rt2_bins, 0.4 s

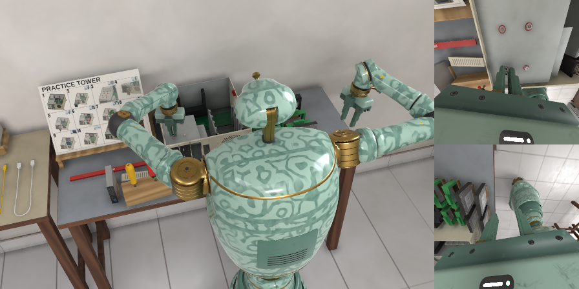R 323 -388 1081, -6 20 -98, -94 -33 -1, 38. L 547 253 969, 0 0 -100, -28 -96 0, 8. Base. Camera -829 280 2238, 70 -10 -70, -20 -98 -6

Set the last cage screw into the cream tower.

0 128 128 128 128 128 128 168 128 128 122 128 128 128 255 128 128 128
